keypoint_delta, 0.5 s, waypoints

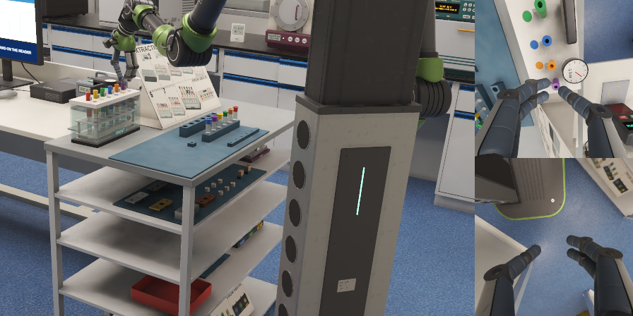R 410 722 1534, 0 100 0, -32 0 95, 39, tips 0 -29 145, 12 28 147, -12 28 147. L -350 392 1853, 0 100 0, -78 0 63, 13, tips 0 15 146, 12 -14 147, -12 -14 146. Base. Camera 1435, 2 33 94, 100 -7 0

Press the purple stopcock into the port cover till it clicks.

R500500500501500496498500504t500500500 L510498491497499503505500499t500500500i500500500m500500500 B500500500
